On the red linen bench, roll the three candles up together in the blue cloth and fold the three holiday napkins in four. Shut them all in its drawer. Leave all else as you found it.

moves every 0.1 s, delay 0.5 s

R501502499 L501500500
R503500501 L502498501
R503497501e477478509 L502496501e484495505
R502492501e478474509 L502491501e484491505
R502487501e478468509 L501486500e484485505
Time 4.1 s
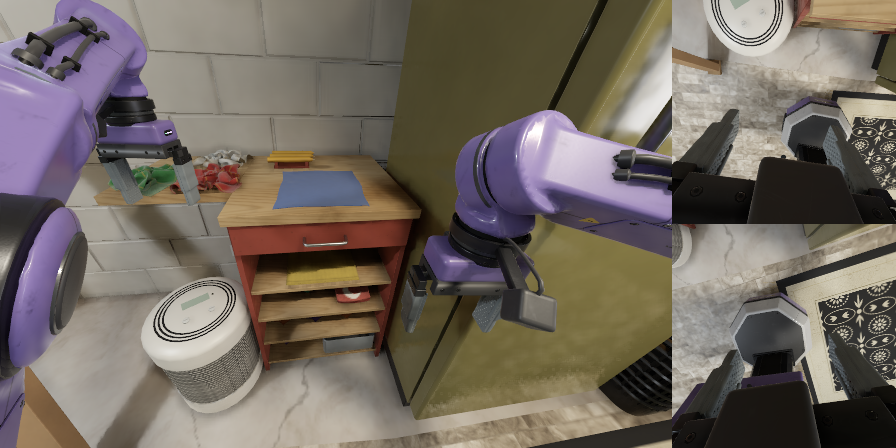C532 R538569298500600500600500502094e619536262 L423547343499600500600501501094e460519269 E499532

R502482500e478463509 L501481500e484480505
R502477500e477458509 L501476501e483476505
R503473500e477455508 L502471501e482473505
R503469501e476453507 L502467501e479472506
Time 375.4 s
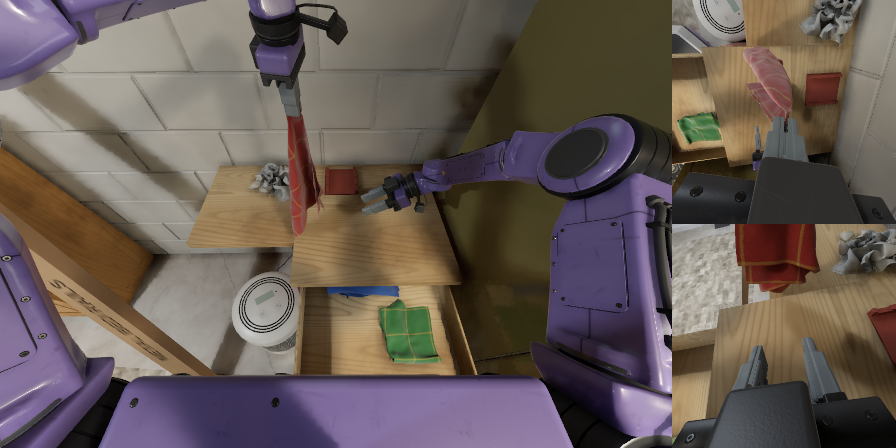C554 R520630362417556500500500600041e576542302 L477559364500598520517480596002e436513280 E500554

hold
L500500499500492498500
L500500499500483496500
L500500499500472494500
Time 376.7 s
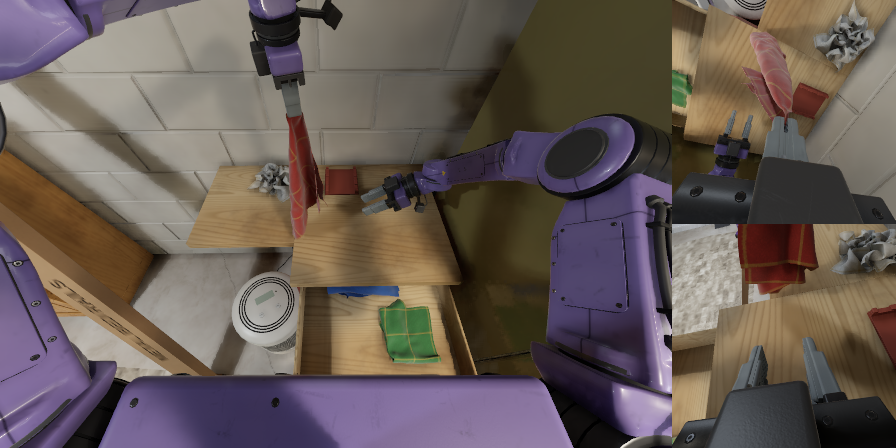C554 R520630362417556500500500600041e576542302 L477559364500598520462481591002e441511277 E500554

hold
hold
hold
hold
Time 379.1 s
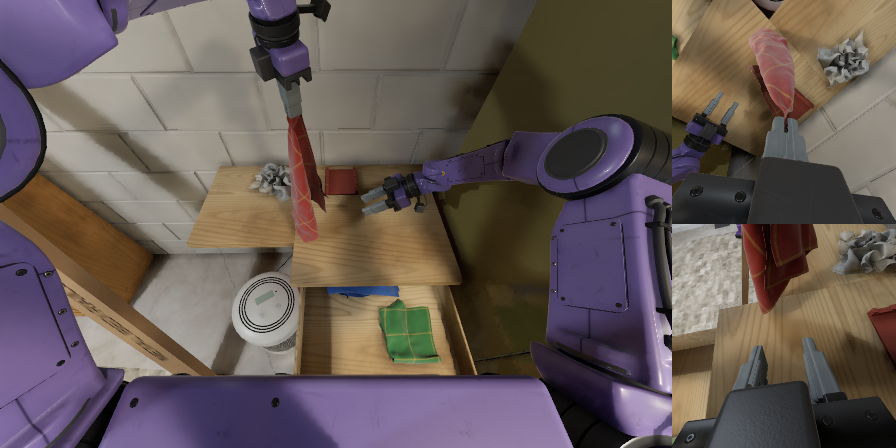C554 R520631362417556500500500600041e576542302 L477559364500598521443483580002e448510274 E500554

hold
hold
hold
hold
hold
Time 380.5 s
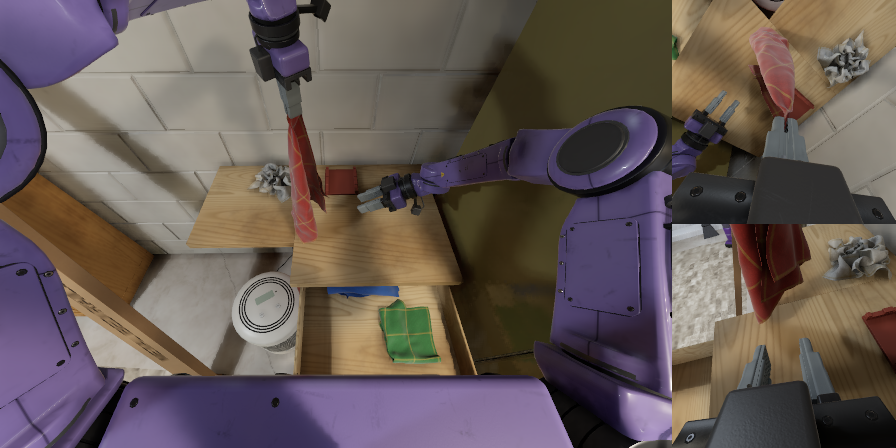C554 R514627362416554511512500599034e577537300 L477559364500598521443483580002e448510274 E500554

R483488498500512503500
R490492498500507502500
hold
hold
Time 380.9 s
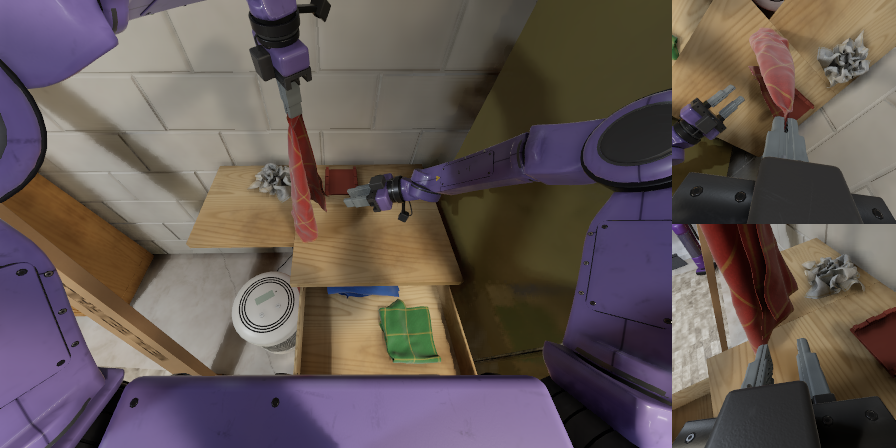C554 R505620362418549531535499594026e579532296 L477559364500598521443483580002e448510274 E500554

hold
hold
R495502503
R489505506
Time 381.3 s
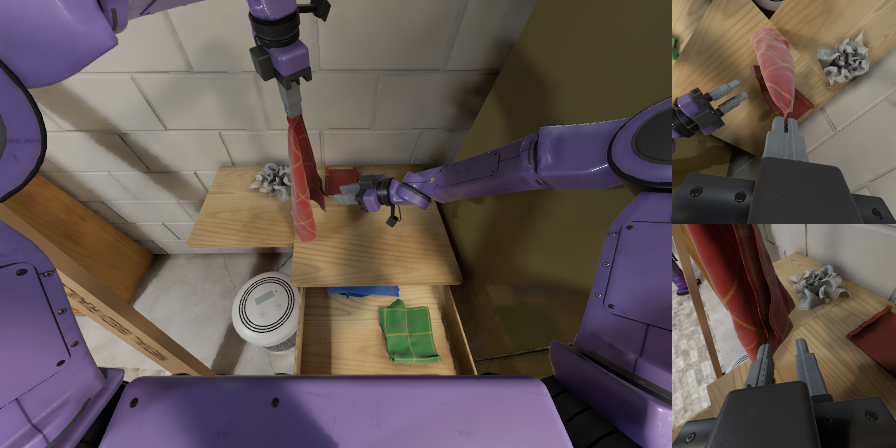C554 R501617362421547540545500589026e582532295 L477559364500598521443483580002e448510274 E500554

R483508508
R481509508
R481508508
R484508508
R486508507
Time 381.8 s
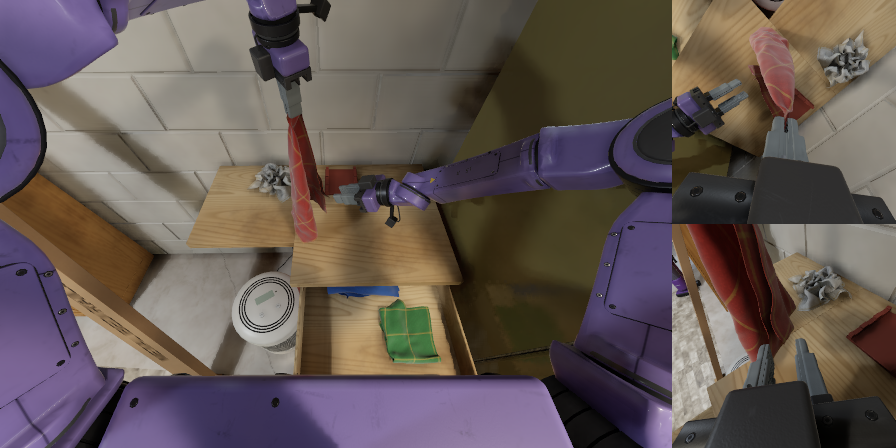C554 R500617362421546540545500589026e582532295 L477559364500598521443483580002e448510274 E500554

R487508506
R489507505
R491505504
hold
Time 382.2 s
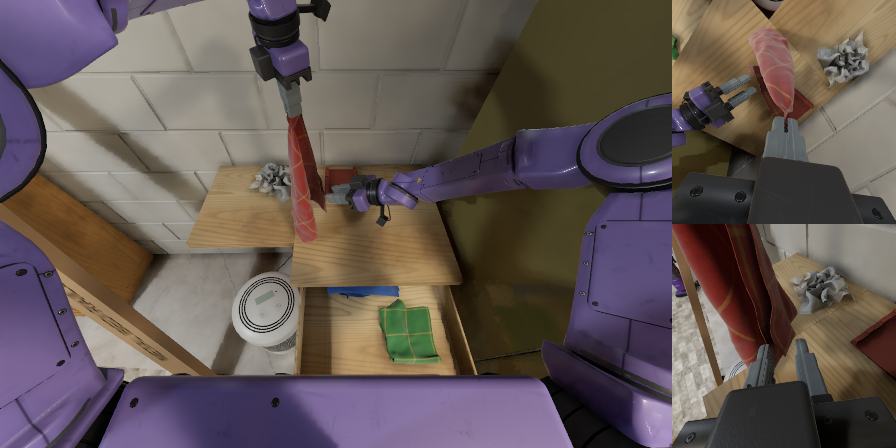C554 R494620365421547540545501589026e578535298 L477559364500598521443483580002e448510274 E500554

R498501501
hold
R500500500
hold
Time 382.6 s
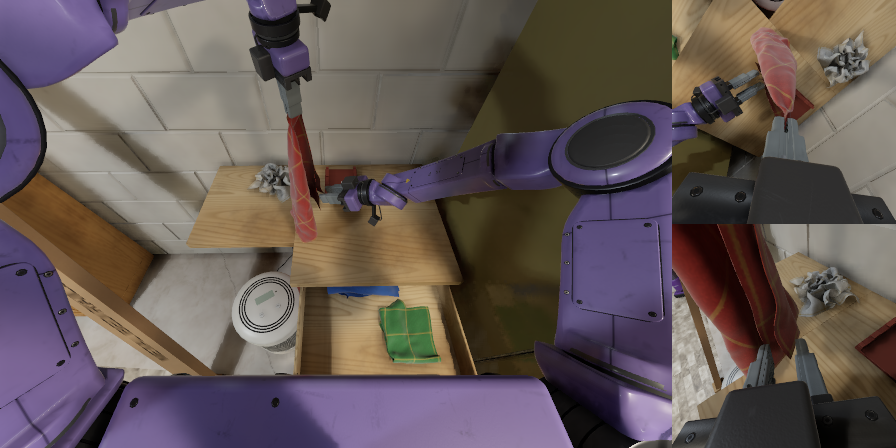C554 R489623367421546540545501589026e574539301 L477559364500598521443483580002e448510274 E500554

hold
hold
hold
hold
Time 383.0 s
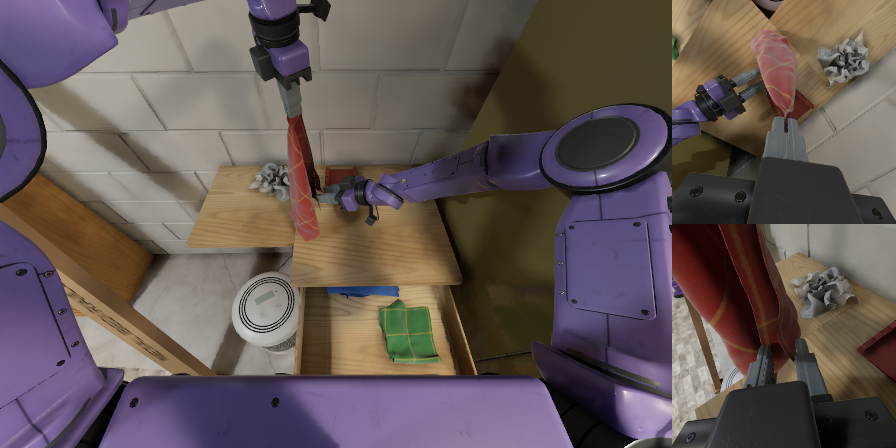C554 R488623368421546540545500589026e573540302 L477559364500598521443483580002e448510274 E500554

hold
hold
hold
hold
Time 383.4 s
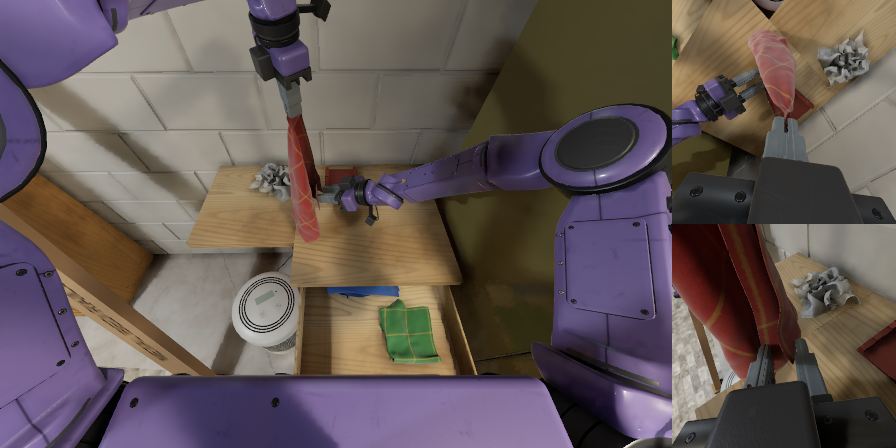C554 R488623368421546540545500589026e573540302 L477559364500598521443483580002e448510274 E500554

hold
hold
hold
R501500501500500500497
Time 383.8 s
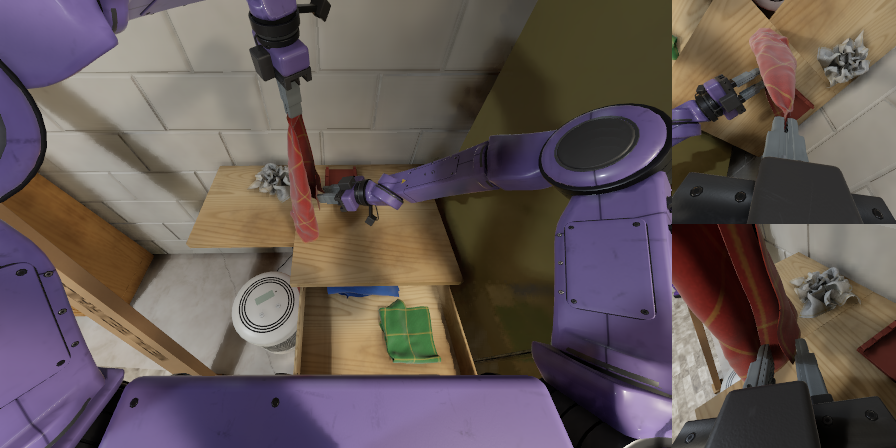C554 R488623368421546540545500589026e573540302 L477559364500598521443483580002e448510274 E500554

R501500502500500500492
R502501502
R502501502
R502501502500500500497
R502500503
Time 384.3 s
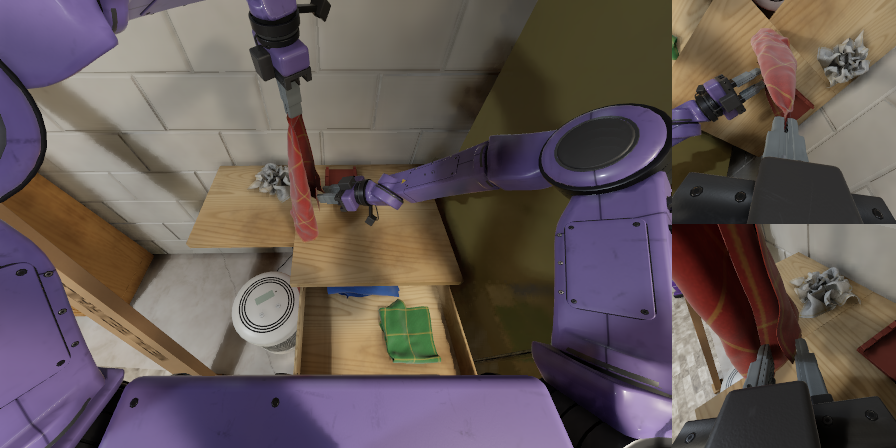C554 R488623368421546540545500589026e573540302 L477559364500598521443483580002e448510274 E500554

R501500502
hold
hold
hold
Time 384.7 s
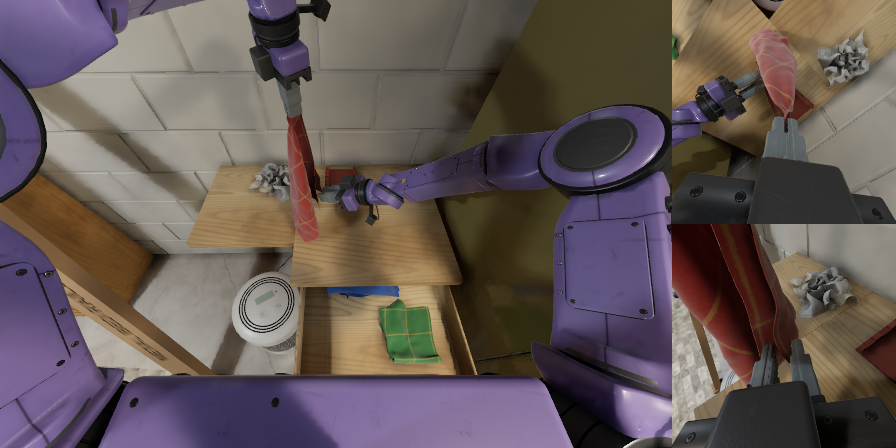C554 R489624368421546540545501589015e573540302 L477559364500598521443483580002e448510274 E500554

hold
hold
hold
hold
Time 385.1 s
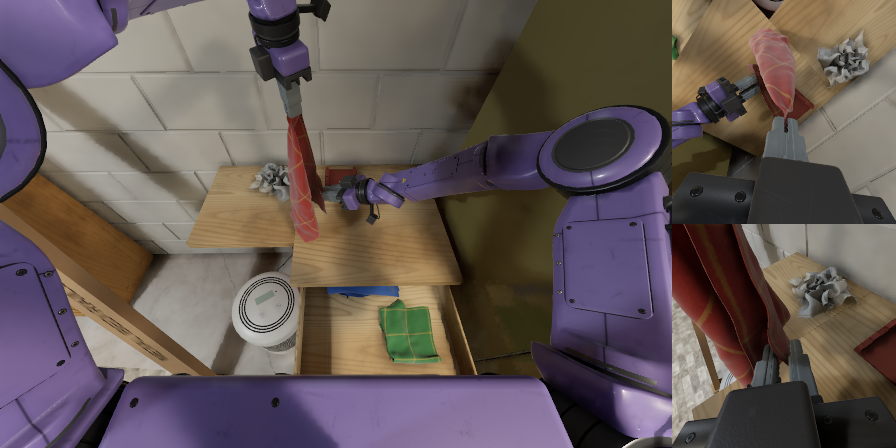C554 R489624369421546540545500589015e573540302 L477559364500598521443483580002e448510274 E500554

hold
hold
hold
hold
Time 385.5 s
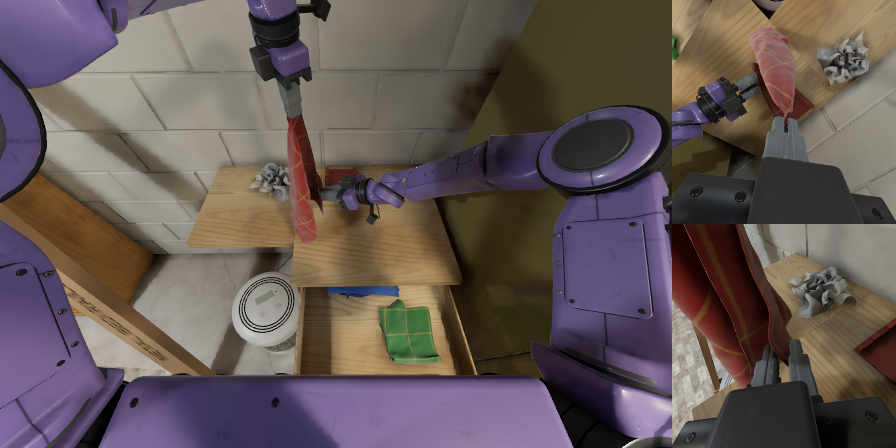C554 R489624369421546540545500589015e573540302 L477559364500598521443483580002e448510274 E500554

hold
hold
hold
hold
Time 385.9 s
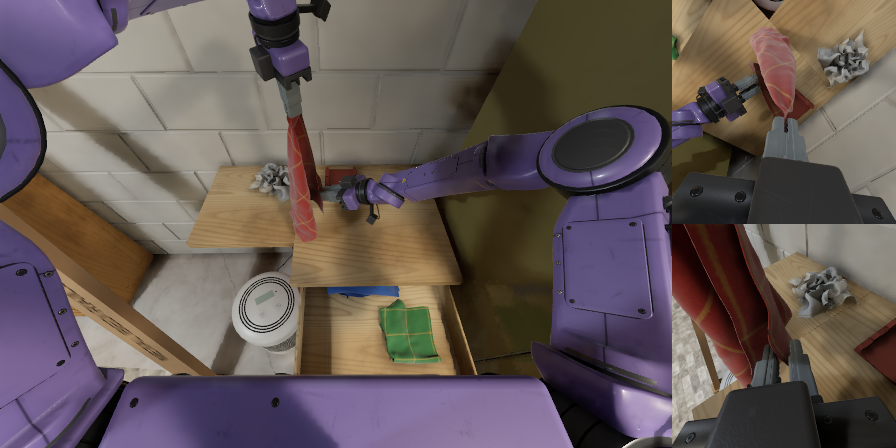C554 R489624369421546540545500589015e573540302 L477559364500598521443483580002e448510274 E500554

hold
R499500500500500500494
R499501499500500500492
R498501499500500500495
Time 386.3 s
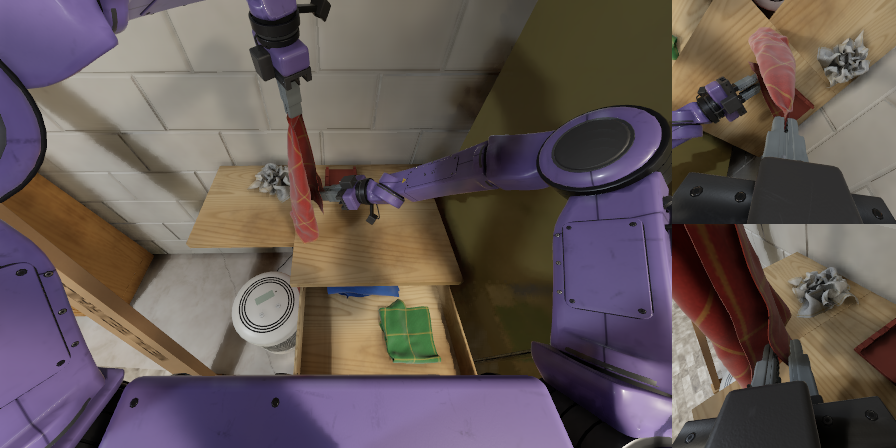C554 R489624369421546540545500589015e573540302 L477559364500598521443483580002e448510274 E500554

R498501499
hold
hold
hold
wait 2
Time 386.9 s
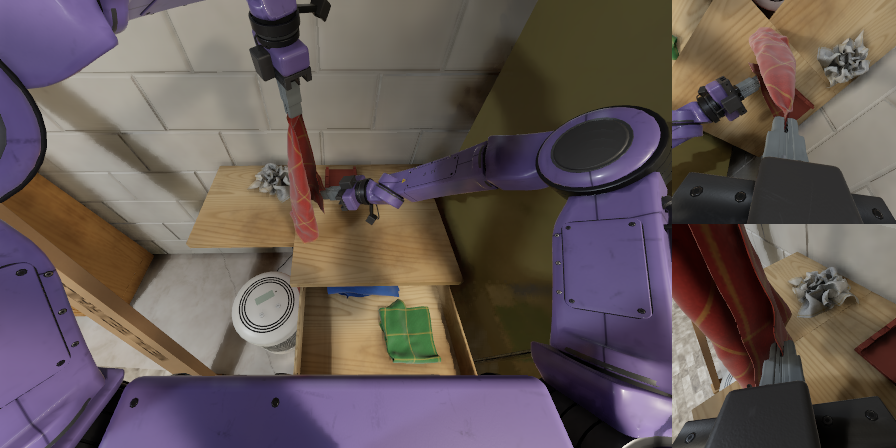C554 R489624369421547540545501589002e573540302 L477559364500598521443483580002e448510274 E500554

hold
hold
hold
hold
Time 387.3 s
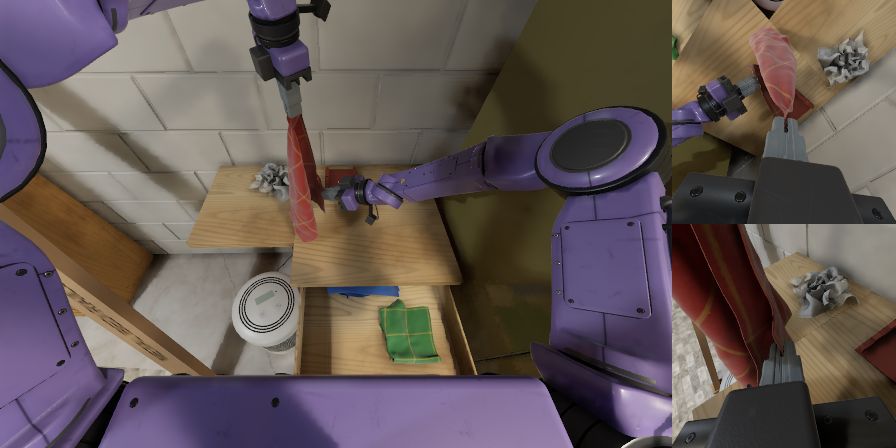C554 R488624369421546540545501589002e573540302 L477559364500598521443483580002e448510274 E500554

hold
R502499500500500499500 L500500500500503501500
R503498499500499499500 L500500500500507502500
R505496499500498498500 L501500500500511502500
R507495499500498498500 L501500500500513503500
R508495499500497498500 L501500500500515503500
R509495498500497498500 L500500500500517504500
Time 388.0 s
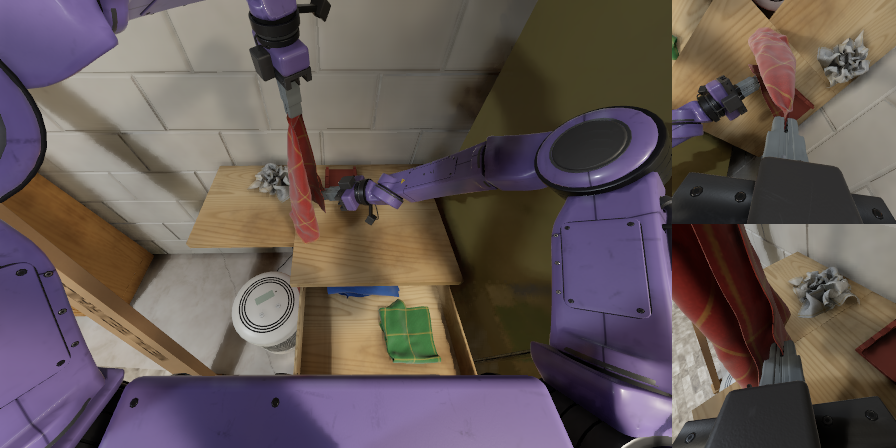C554 R488624369421547540545501589002e573540302 L477559364500598521443483580002e448510274 E500554

R510494498500497497500 L500500500500519504500
R510493498500497497500 L500500500500521504500
R511493498499496497500 L501500500500522504500
R511493498499496497500 L501500500500523505500
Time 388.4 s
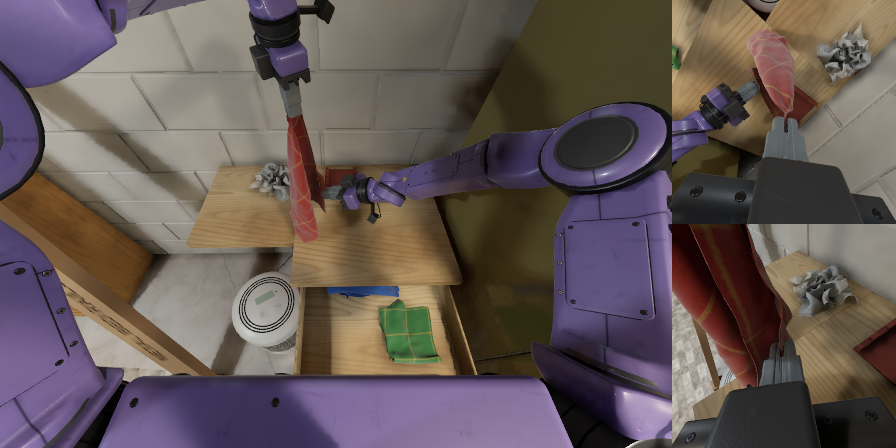C554 R490623369421548539544500590002e573539301 L477559364500598521452482586002e447510274 E500554

R512493498499496497500 L501501501500523505500
R512492498500496497500 L501501501500523505500
R513492498500496496500 L500501501500523505500
R512492498500496496500 L500500500500524505500
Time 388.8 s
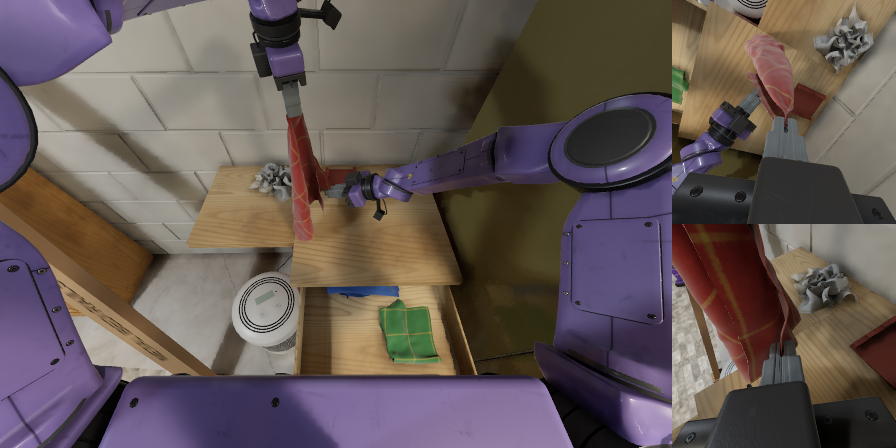C554 R493621368421551536540498592002e572534299 L477559364500598521476480595002e445510275 E500554

R512492498500496496500 L500500500500523505500
R512492499500496496500 L500500500500523505500
R513492499499496496500 L500501500499522505500
R514491499499497496500e493490493 L500501501499522505500
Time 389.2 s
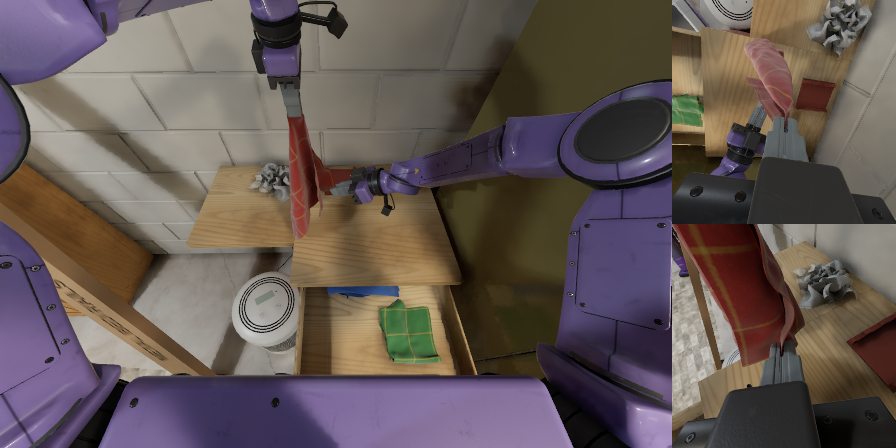C554 R497619367422553532536498593002e571532298 L478560365500598521500479598002e444510276 E500554

R514491499499497496500e493490493 L501501501500522505500
R514491499500496496500e494490493 L501501501500523505500
R515491500500496495500 L500501500500523505500
R516490500501496495500 L500501500499524505500
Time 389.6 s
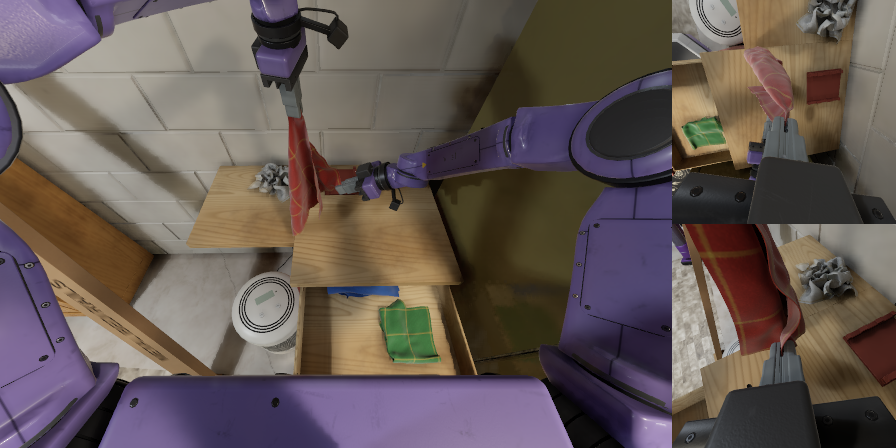C554 R502616367423557528531496595002e570527295 L478560365500598521531480593002e441511278 E500554

R517490500500496494500 L500502501499524505500
R517489500500497494500 L500502501500524506500
R517489501500497494500 L500502501500524506500
R517489501501497494500 L500502500500524505500e492505506
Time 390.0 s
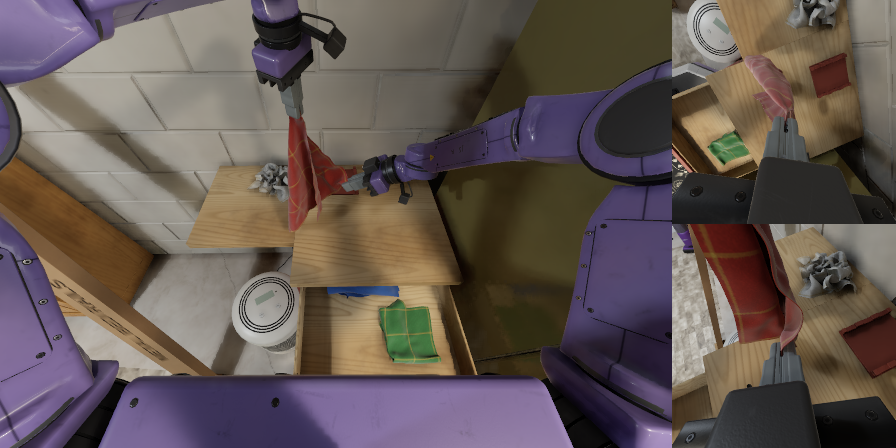C554 R506613367425561524527495596002e568524292 L478560365499598520555483582002e440512279 E500554

R517489501501496494500 L500502501500524505500
R517489500500496494500 L500502501500524505500
R516489501500497494500 L500502501500524505500
R516489501500497493500 L500503501500524505500
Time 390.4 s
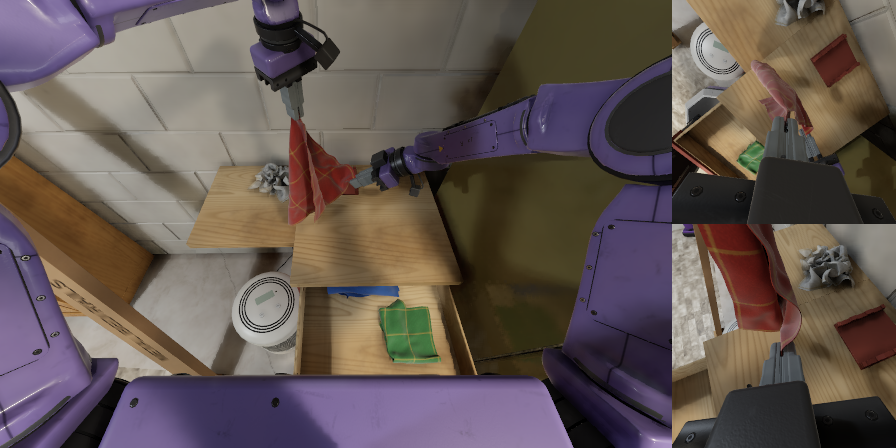C554 R511610367427565522523494597002e567522290 L477561365499598520574487566002e438513281 E500554

R515490501500497493500 L500503500500523504500
R514490501500497493500 L500503500500523504500
R512490501501497493500 L500503501500523503500
R512490500501498493500 L500503501500523503500
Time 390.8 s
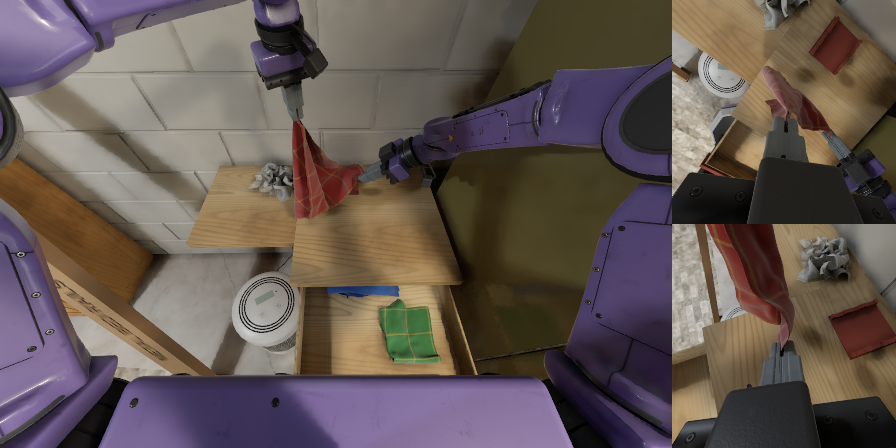C554 R518605367432571519518491598002e566519288 L478562366499598520592493539002e435515283 E500554

R511490500501498493500 L500504501501523502500e487506506
R511489500500498493500 L500504500501523502500e486506506
R511489500501497492500 L500505500501523502500
R511490501501497492500 L500505501501523502500
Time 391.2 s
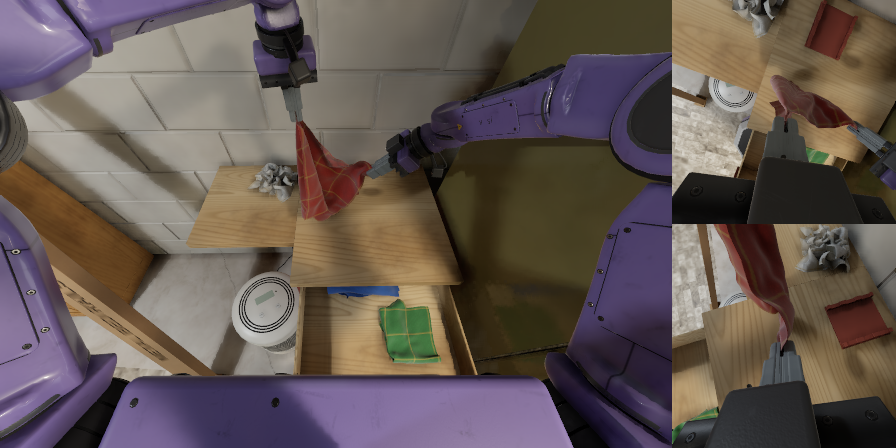C554 R523602367437576517514490598002e564517286 L477563366499598521599498513002e433516284 E500554

R511490501501497492500 L500506501501524502500
R511490500501498491500e487496495 L500506501502523502500
R511490500501498491500e486496494 L500506500502523502500
R510490500501498491500 L500506500502523502500
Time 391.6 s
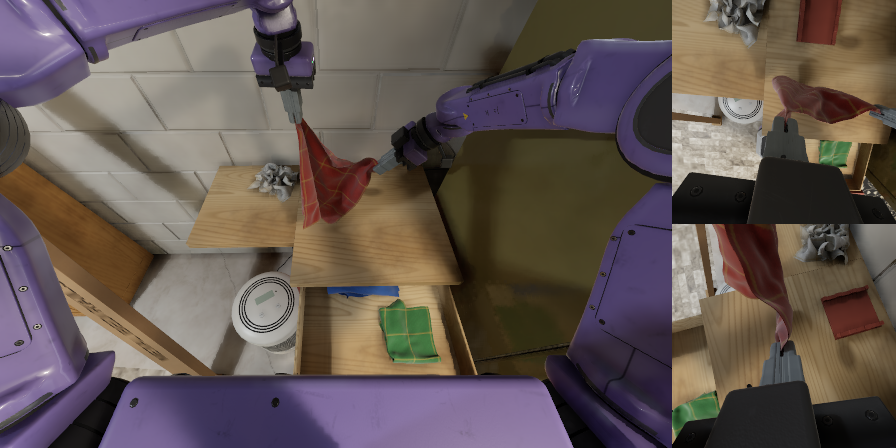C554 R526599367442580516511488599002e562516284 L478564366502598521599500489002e430517285 E500554

R509490500501498491500 L500507500501523501500
R508491501501498491500 L500507501501522501500
R507491501501499492500 L500508502502521501500
R507492502501499492500 L500508501502521501500
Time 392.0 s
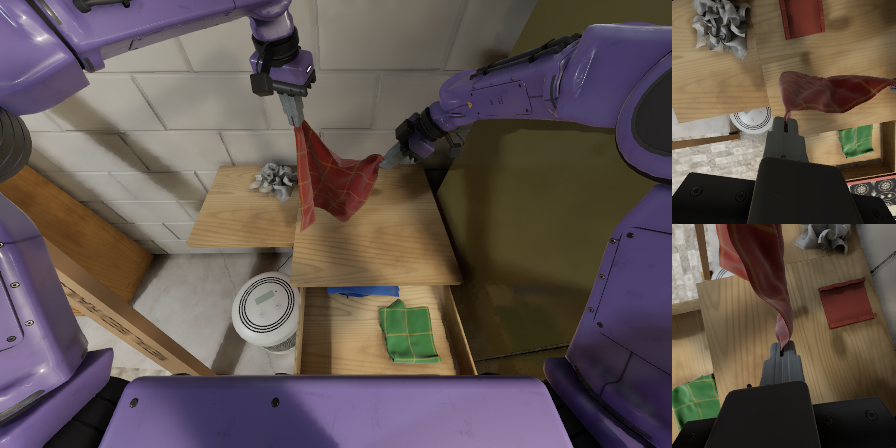C554 R530596368450585516507486599002e559514282 L477566367505598521592503462002e426519287 E500554

R507492502501499492500 L500508501502521501500e489511506
R506493502501499491500 L500508501502520502500e489512507
R505493503501500491500 L500508502503520501500
R503493504501500491500 L500510503503520501500
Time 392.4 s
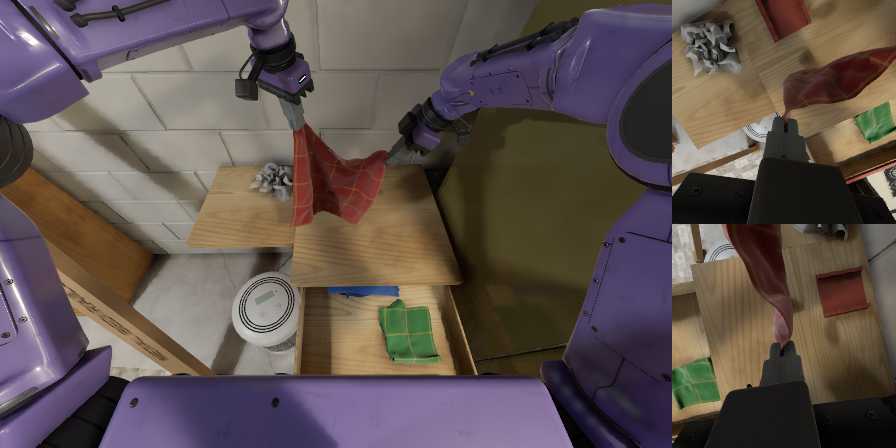C554 R533592368458590516503484599002e555513281 L478568367509597521579505439002e422522288 E500554

R503494505501501491500 L500511505503521501500
R503495505501501491500 L500513507503521501500
R504495507502502491500 L500513508504521500500
R504495507502502491500 L501514509505521500500
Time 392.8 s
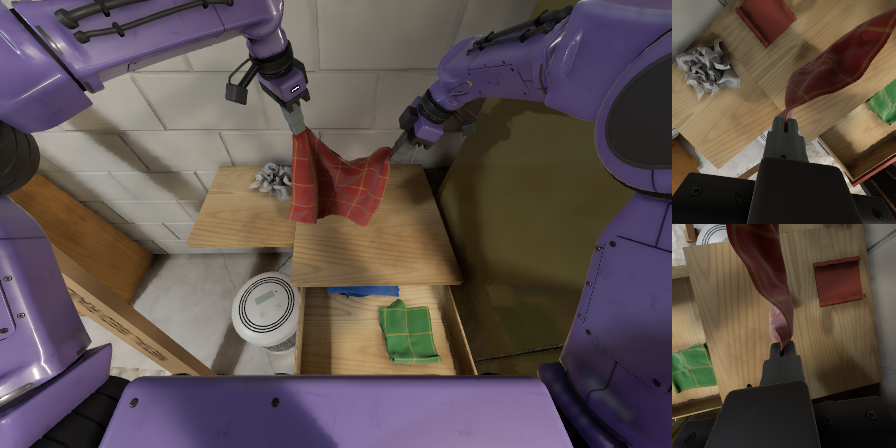C554 R536589369468593516500483599002e550513279 L477571367513597521560509420002e417526291 E500554

R504495508501502491500e491504502 L500514509505520500500
R503495508501502491500e494504503 L500514509504519500500
R503496507501502492500e497504503 L500513509504517500500
R503496506501502493500e497503502 L500512509504515500500
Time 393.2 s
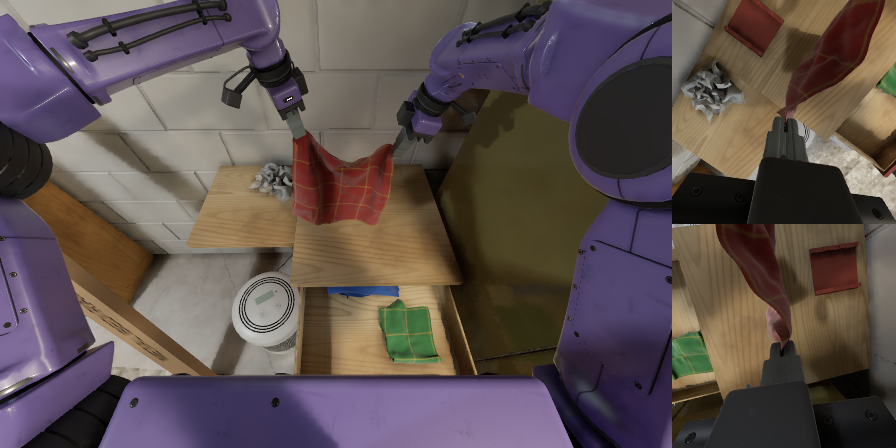C554 R537587370478596518499482598002e546514279 L477575369517596520538512408002e415530293 E500554

R502497505501502494500e499502502 L500509507503513499500
R502497504501501495500e500501502 L500507505502510500500
L500504503
L501502501501503500500
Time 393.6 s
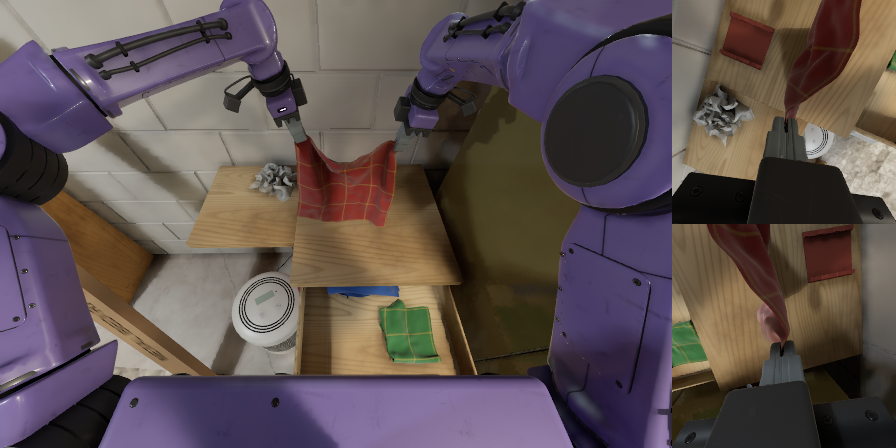C554 R538586373489597520499480598002e544515280 L478580372522595520516517403002e413535296 E500554

L501501500
hold
hold
hold
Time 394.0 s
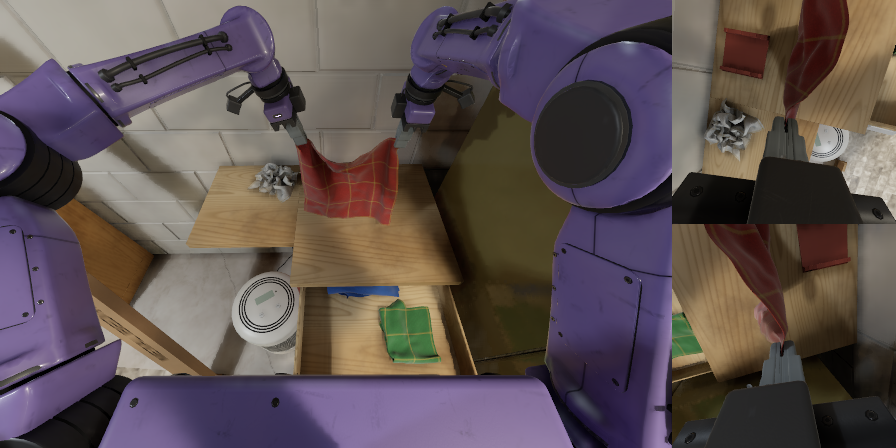C554 R539585374496598521500479598002e543515280 L477583374525595520503520402002e412538297 E500554

hold
hold
hold
hold
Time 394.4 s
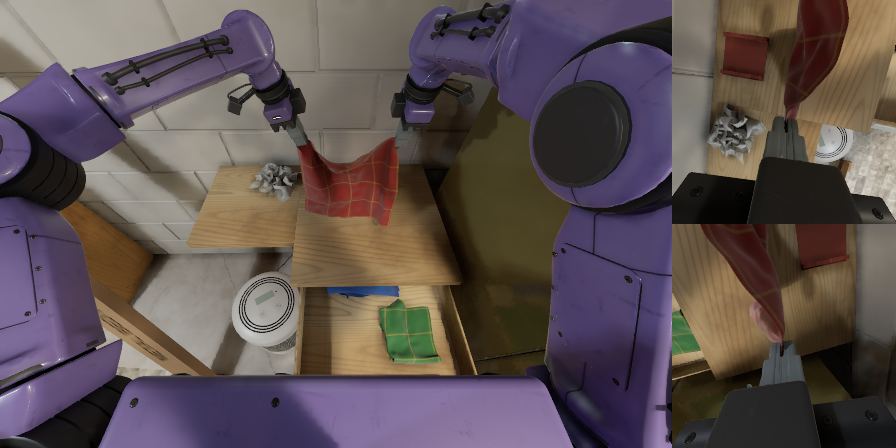C554 R539584375497598521500479598002e543515281 L477584375526594520500521402002e412538297 E500554

hold
hold
hold
hold
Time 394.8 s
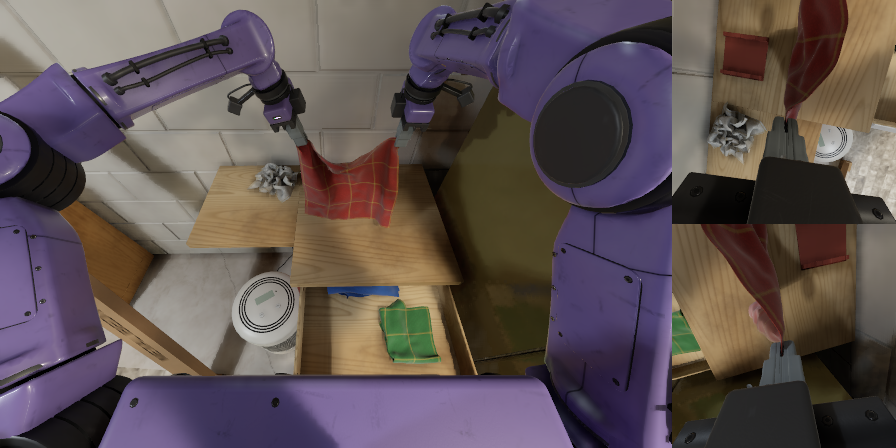C554 R539584375497598521500479598002e543515281 L477584375526594520500521402002e412538297 E500554

hold
hold
hold
hold
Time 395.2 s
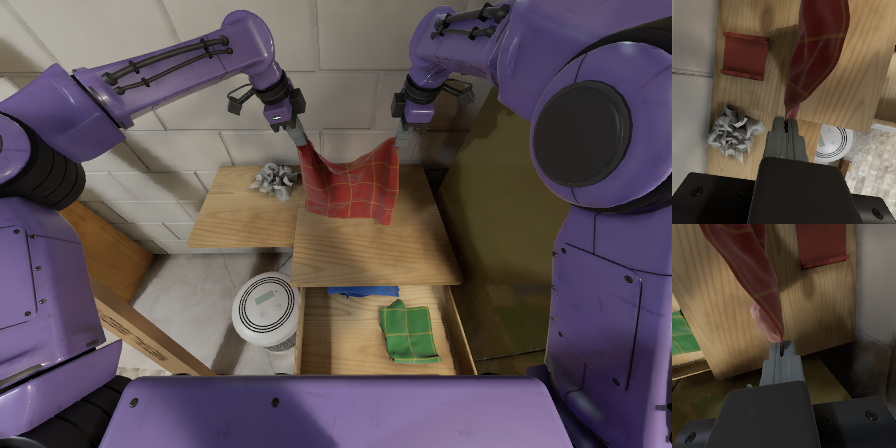C554 R539584375497598521500479598002e543515281 L477584375526594520500521402002e412538297 E500554

hold
hold
hold
hold
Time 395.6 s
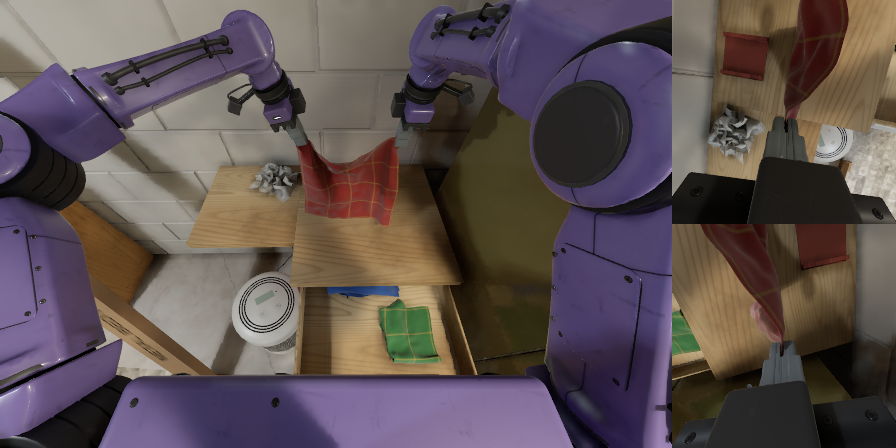C554 R539584375497598521500479598002e543515281 L477584375526594520500521402002e412538297 E500554

hold
R502501501500500499500 L500500501500501497500
R504502503501501498500e502501502 L499500502501502494500
R506503504501501496500e503502503 L498501504501502490500
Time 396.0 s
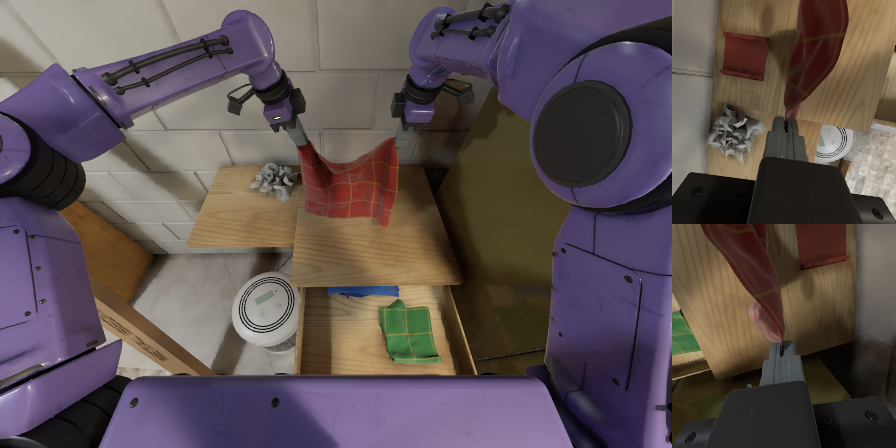C554 R539584375497598521500479598002e543515281 L477584375526594520500521402002e412538297 E500554

R507503505501501495500e503502503 L497502505501503488500
R508504505501501495500e502502504 L498502506501503486500
R509505506502502494500e501502504 L497502506502504485500
R509505506502502494500e501503504 L498502506502504484500
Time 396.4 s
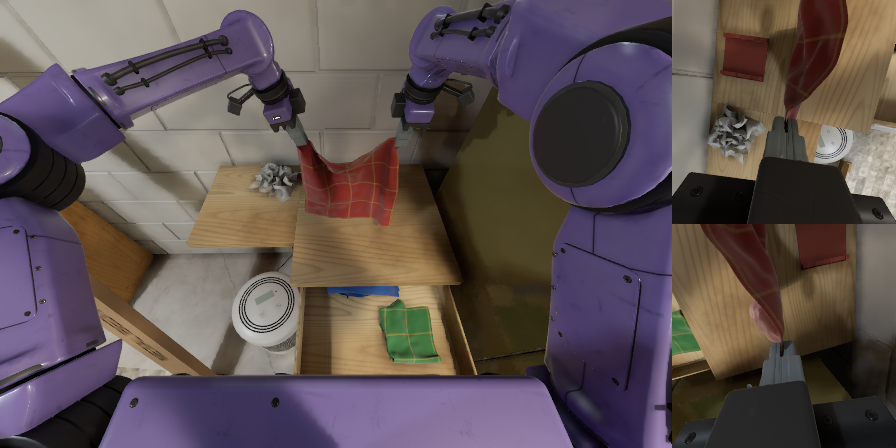C554 R539585375497598521500479598002e543516281 L477584375527594520500521402002e412538297 E500554

R509504505502502495500e501503504 L498502505502504485500
R507503504501501496500e501502503 L498501504501503488500
R506502503501501496500e502501503 L498501503501502491500
Re502501502 L499500502501501494500
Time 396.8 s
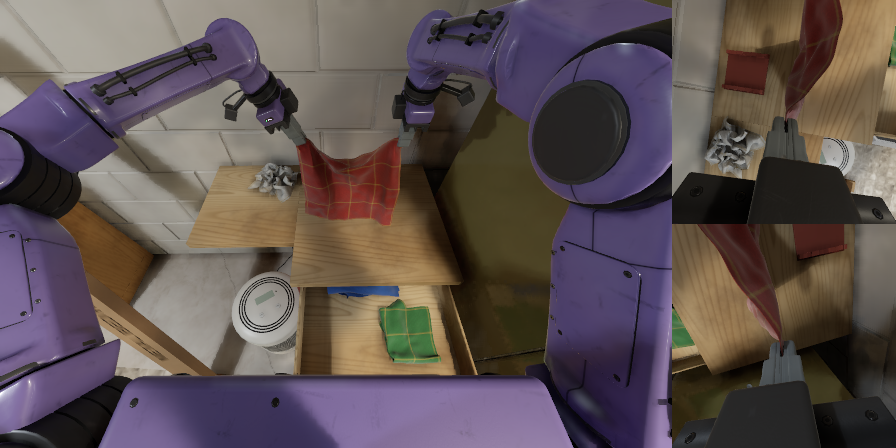C554 R542586377504597522500478597002e544516282 L477584377543588520500522403002e405544297 E500554

R502501501
hold
L501500499
hold
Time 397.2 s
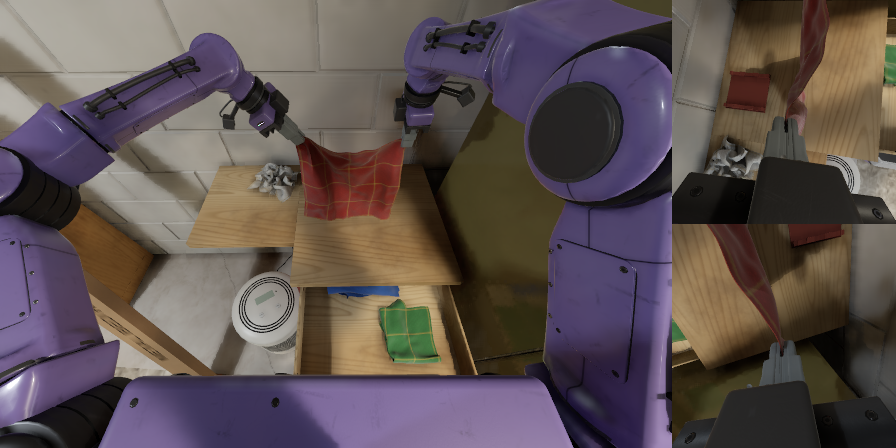C554 R544587378509597524500476597002e545517283 L476585378555581520500524403002e401548297 E500554

hold
hold
hold
hold
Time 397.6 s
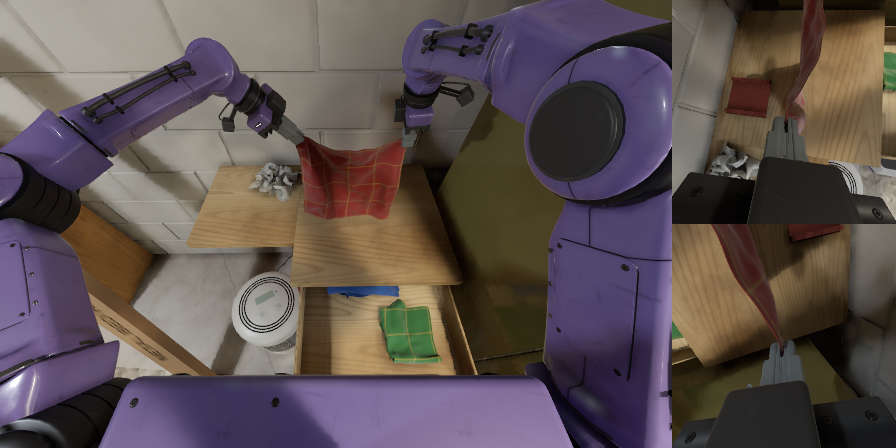C554 R545587379511596524500476597002e545517283 L476585379559578520500525403002e400550297 E500554

hold
hold
hold
R502499500 L500499500
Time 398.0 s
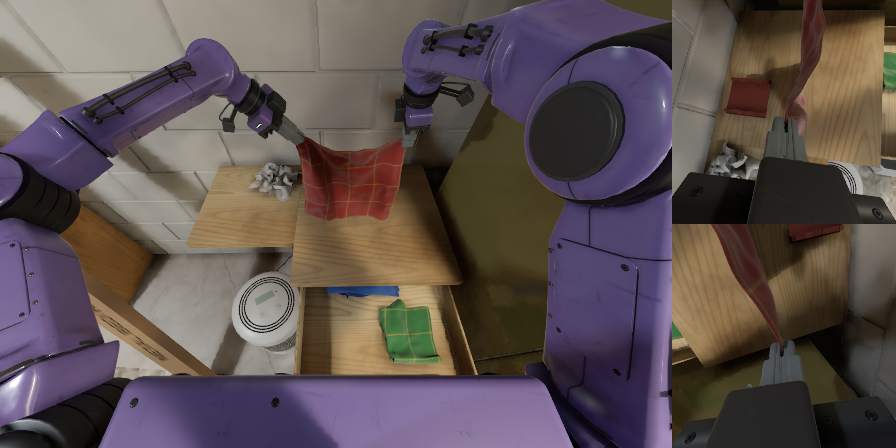C554 R545587379511596524500476597002e545517284 L476585379559578520500524403002e400550297 E500554

R503498500 L500498500499501499500
R505496501 L500497501499501498500
R506495501500499501500 L500497501
R507496501 L499497501500500498500
R507497500
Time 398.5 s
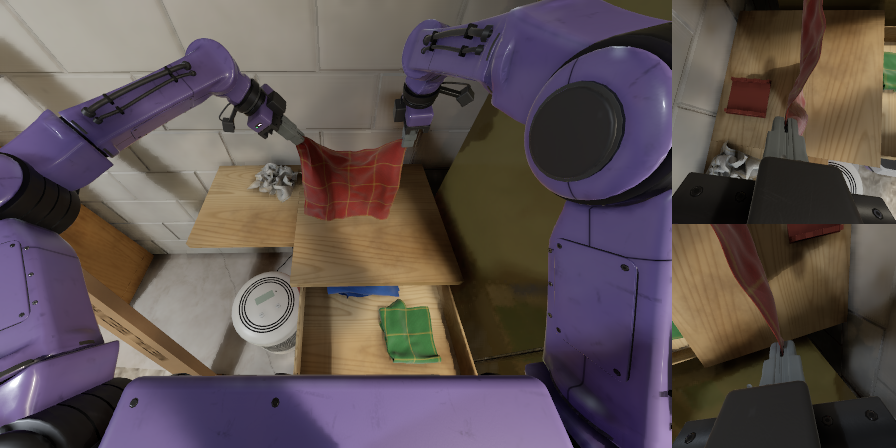C554 R545587379511596524500476597002e545517284 L476585379559578520500524403002e400550297 E500554

R505500496499500500500 L500500497500500499500
R503502492 L500503493499501499500
R502506486498500500500 L500506487
R501508482 L499509482498500500500
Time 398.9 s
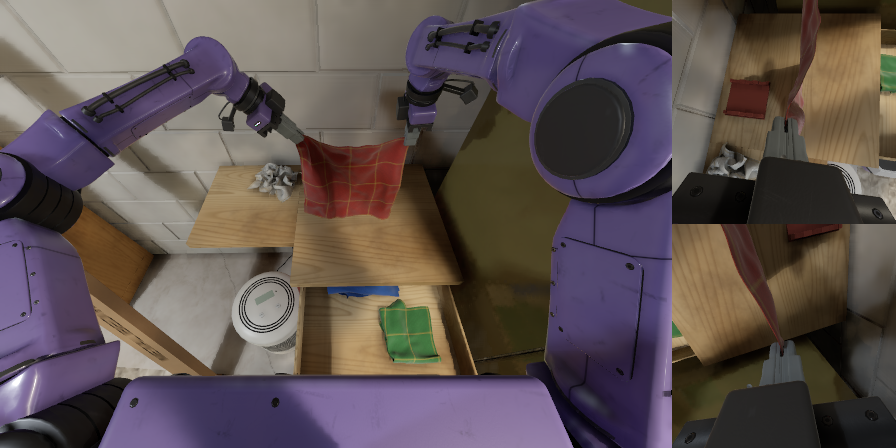C554 R546586379510596524500476597002e546517284 L476584379560578519500524403002e400551297 E500554

R501511478498500500500 L500511478498500500500
R501512476498500500500 L500512476497500500500
R501513475497500500500 L500512475497501500500
R500513475497500500500 L500513475497500500500e485506490
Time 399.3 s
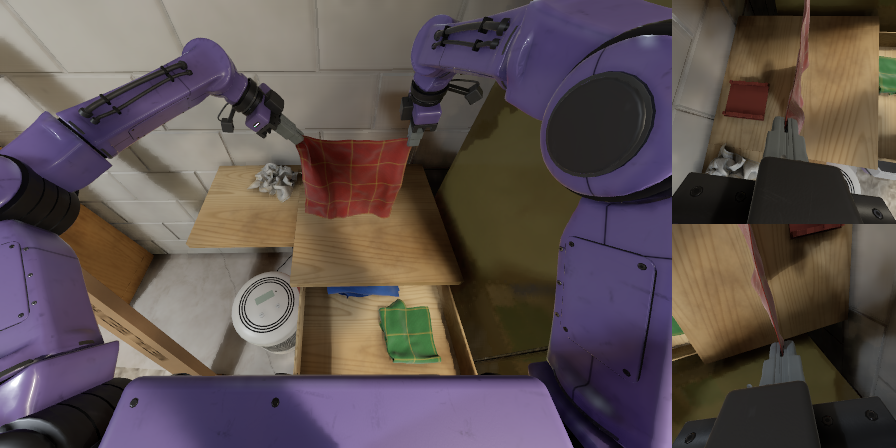C554 R548586378510597523500477597002e547516283 L476584378561577518500523403002e399551296 E500554

R500514474496500500500 L500514474497500500500
R500514473 L500514473497500500500
R500515472497500500500e504492488 L500515472497501500500
R501515472497500500500e505492489 L500515472497501500500
